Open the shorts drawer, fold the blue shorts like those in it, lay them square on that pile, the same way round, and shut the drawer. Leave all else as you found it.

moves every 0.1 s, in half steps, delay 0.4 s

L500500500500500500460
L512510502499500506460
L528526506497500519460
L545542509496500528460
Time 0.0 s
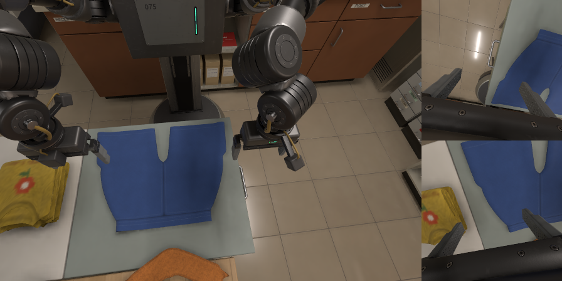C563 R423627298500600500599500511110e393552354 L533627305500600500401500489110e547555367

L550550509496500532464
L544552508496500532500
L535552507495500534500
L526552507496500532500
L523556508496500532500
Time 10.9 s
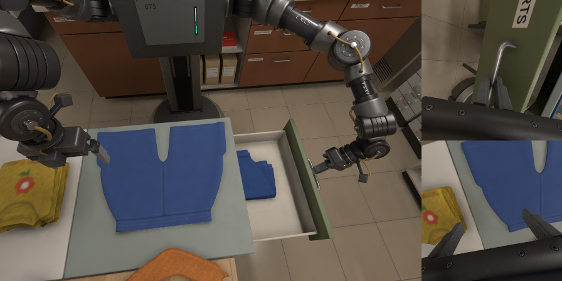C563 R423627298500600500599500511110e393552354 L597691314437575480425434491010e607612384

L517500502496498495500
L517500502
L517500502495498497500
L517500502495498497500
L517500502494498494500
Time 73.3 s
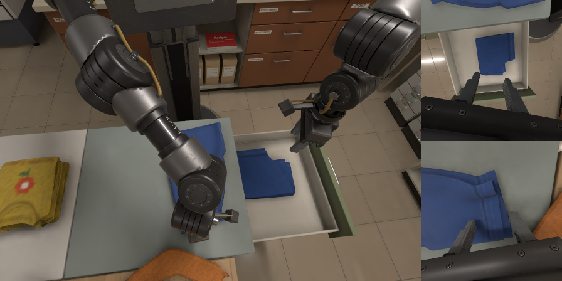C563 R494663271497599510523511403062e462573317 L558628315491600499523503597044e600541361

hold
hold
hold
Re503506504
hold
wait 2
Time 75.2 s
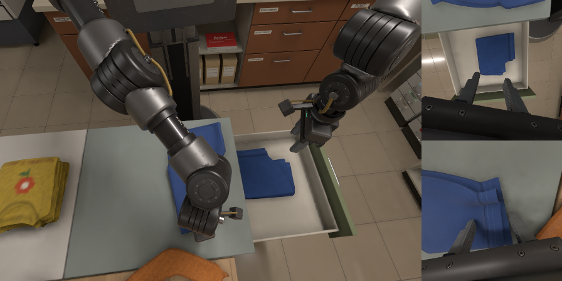C563 R495665272497599510526511404062e464575319 L558628314492600499523503597044e600541361

R477500497500504500500 L514500512500496500500 B500500518
R469498495500506500500 L510498507 B500500519
R464500494500506500500 B500500518
R463498493500508500500 B500500516
R463498493500506500500 L495500497 B500500512
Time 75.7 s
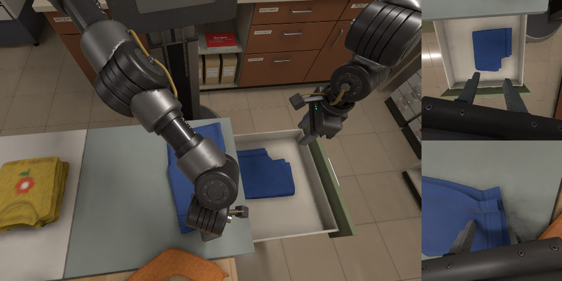C563 R500665272497599510529511405062e467574316 L567628321492600499515503599044e606541370

R467498494500506500500 L492500493500502500500 B500500509
R471500495 L487500491 B500500505
R475500496500504500500 L486500488500504500500
R477500497500504500500 L486500488
R483500498 L488500489
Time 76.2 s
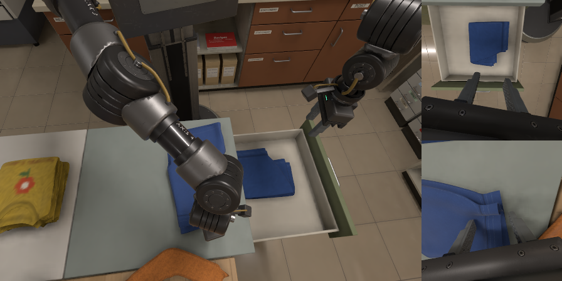C563 R500665272496599510529510405062e463570309 L572628327492600498510503599044e609541377

R489500499 L492500493500502500500
R496500500500502500500
hold
hold
hold
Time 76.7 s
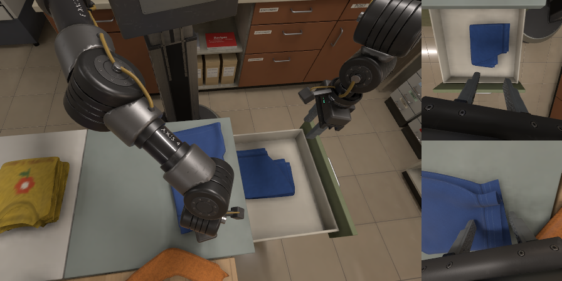C563 R496665271497599510527510404062e459569306 L570628325492600498511502599044e607541375

hold
R500502500
R500506500
R500510500
R499510502
R499510502
R500508500
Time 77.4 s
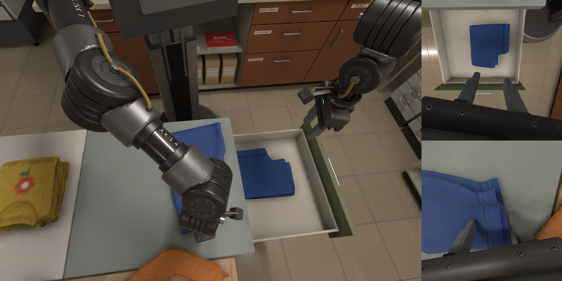C563 R495665271497599510526510404062e458569306 L570628324492600499512502599044e607541375

R500508500
hold
hold
hold
hold
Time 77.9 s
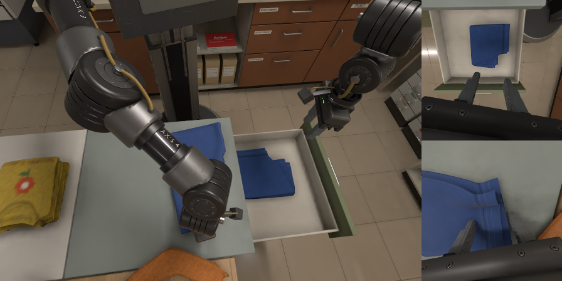C563 R496667271497600509526510404062e458570306 L570628324492600498512503599044e607541375

hold
R499506502
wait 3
R499506502503500499486
R498506504
R497506505
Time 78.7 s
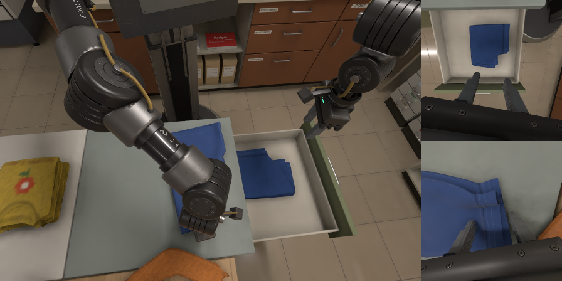C563 R496667271497600509526509404062e458570306 L570628325492600498512503599044e607541375

R496506507
R497504510
R496506512
R498506512504500502500
hold
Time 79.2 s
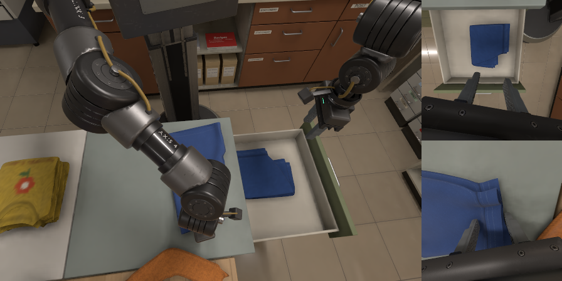C563 R495667271498600509526510404048e457570306 L570628324492600499512502599044e607541375

hold
R498506508504498500490
R497506510504498500490
R496506512506500501490
R496506512505500503496
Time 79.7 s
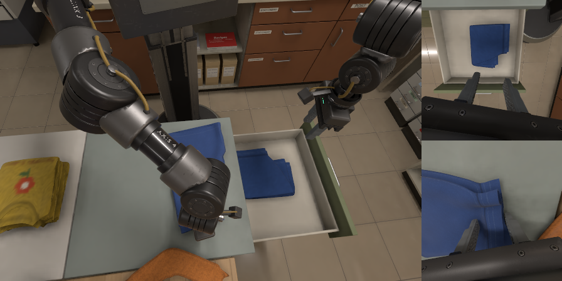C563 R495667272497600509526510404048e457570305 L570628324492600499512503599044e607541375

R496506512505500503500
R496506512506500501500
R498506512506500501500
R496506512
hold
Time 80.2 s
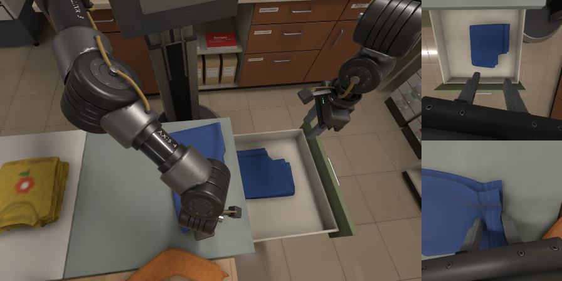C563 R495667273497599511527511404036e457570306 L570628324492600499512503599044e607541375

hold
hold
R497508510506500501490
R496506512506500501490
R497506514508500502490
R497506514508500502491
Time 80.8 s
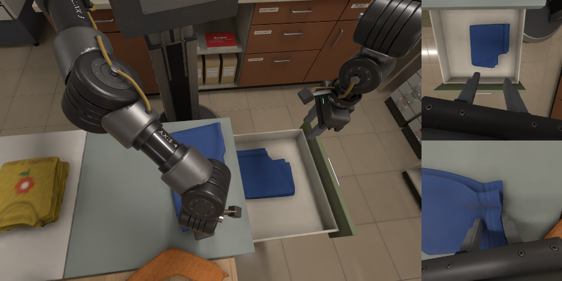C563 R495667273497599512527513404036e457570306 L570628324492600499512503599044e607541375

R496506512508500502500
R497508510508500502500
R496508512508500502500
hold
R500500500498500499500
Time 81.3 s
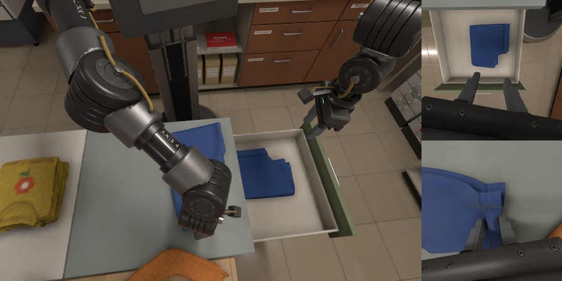C563 R495667274496599515526516405027e459571306 L570628324492600499512503599044e607541375

hold
hold
R499500502502500501503
R500500500
R500502500500500500500
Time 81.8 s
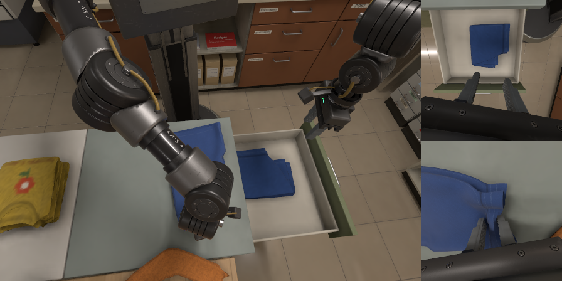C563 R494667275495598517526518405022e460571307 L570628324492600499512503599044e607541375

hold
R499500502500500500497
hold
R500500500
R501502498500500500477
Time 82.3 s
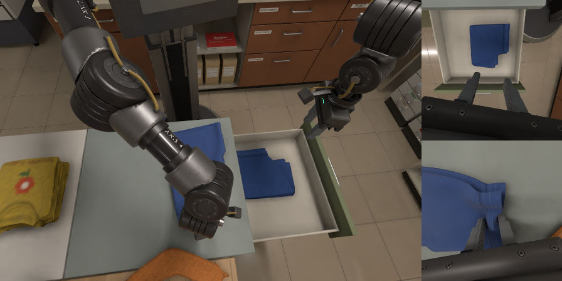C563 R494667275495598517526518405025e460571307 L570628324492600499512503599044e607541375

R500502500
R499506502502500501500
R497508501
R497508501504500500500
R496506503
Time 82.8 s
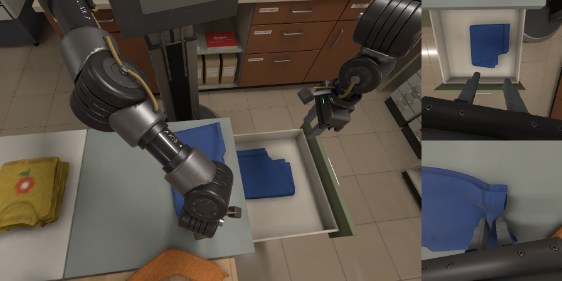C563 R495666275495598517526518405009e460571307 L570628324492600498512503599044e607541375

R495506504504500502500
R495506504504500502500
R497508505505500503500
hold
hold
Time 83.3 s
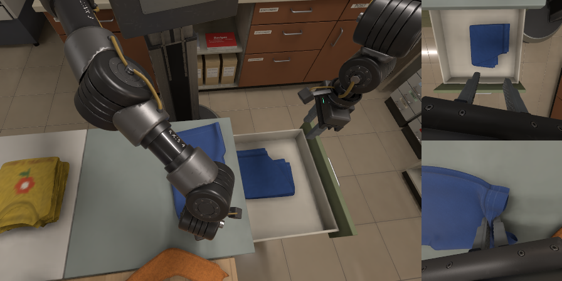C563 R495666275495598519526520406008e461572308 L570628325492600498512503599044e607541375

hold
R498500499
R497492501498500499500
R497484501
R496472503494502499500
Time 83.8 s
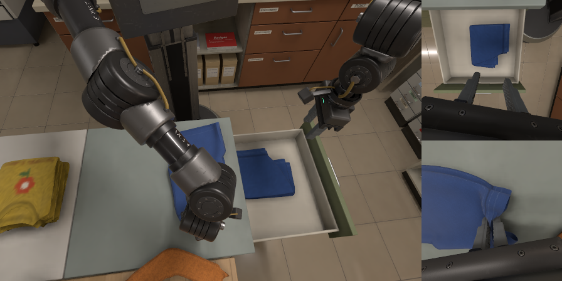C563 R494666276494597522526522406007e464573309 L570628324492600498512503599044e607541375

R499464506494500499500
R497454510492500498500
R495452513495500497500
R493448517493502496500
R495446522492500498500
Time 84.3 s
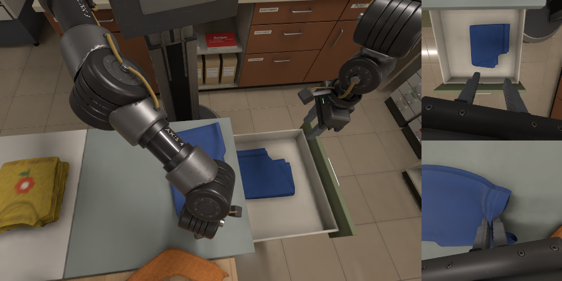C563 R494663276495598519526520406007e460570307 L570628324491600499512502599044e607541375

R492442527490500497500
R491442534490500497500
R489444542490500497500
R487448545490500497500
R487450550490500497500
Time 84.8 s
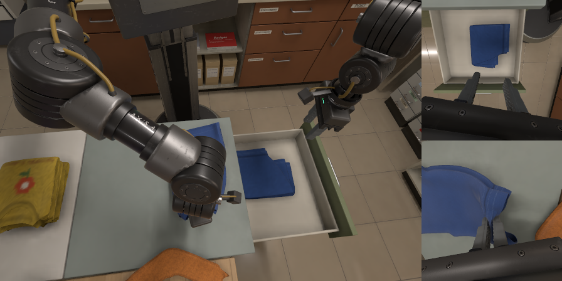C563 R493650281497599512527512404007e446556300 L570628324492600499512502599044e607541375

R485454553490500497500e461458497
R483462557490500497500e471452503
R484466559490500497500
R481472560492500498500
R484476559492500498500
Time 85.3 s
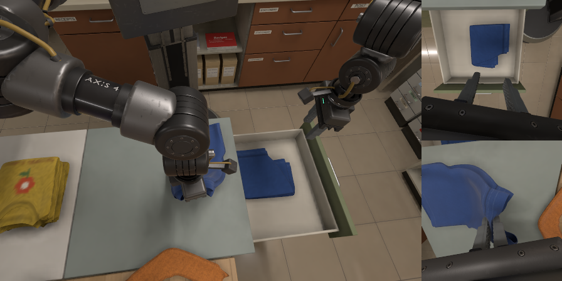C563 R490639290499600504527504404007e436548298 L570628324491600499512502599044e607541375

R483482557492500498500
R485488553492500498500
R487492550492500498500
R488494543494500499500
R488498539494500499500
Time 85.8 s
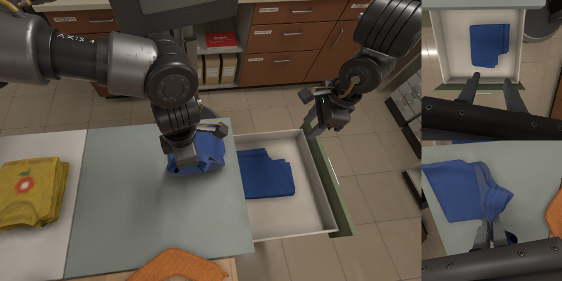C563 R486632305502600496527495404007e429539299 L570628324492600499512502599044e607541375

R491500529
R494500519
R498500508
hold
hold
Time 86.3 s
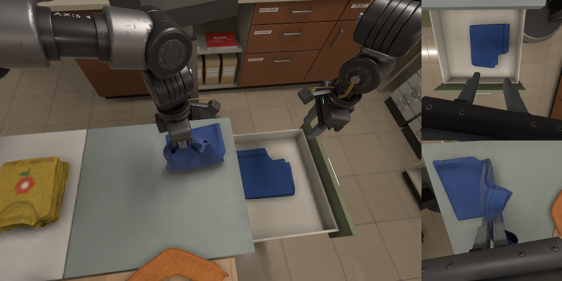C563 R483630314503599490527490404007e430537299 L570628324492600499512502599044e607541375

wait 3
R501500503
hold
R499500502498500499500
hold
hold
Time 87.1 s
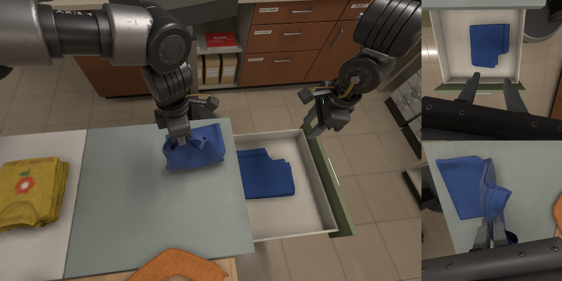C563 R483631316503599490527490404007e431537299 L570628324492600499512503599044e607541375

hold
R499498511497500501500e512482507
R498496521495500502500e522474510
R494498533493500501500e531468514
R491504538494500499500e529478513
R487512545492500498500
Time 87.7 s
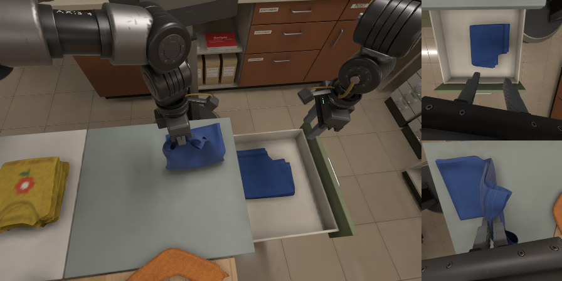C563 R483631316504599490527489404007e431537299 L570628324492600499512502599044e607541375

R485516549492500498500
R484520551492500498500
R486526551492500498500
R486532551490500497500e578516524
R487538550488500496500e595508535
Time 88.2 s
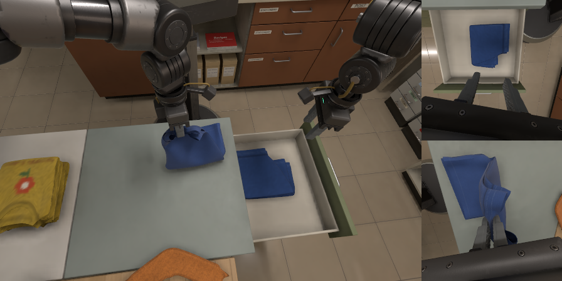C563 R481631323504599485527484405007e437532302 L570628324492600499512502599044e607541375

R487542545488500498500e604516543
R489546542489500499500e602534546
R490550535489500499500e594552541
R491552529490500497500e587558545
R492550523490500497500
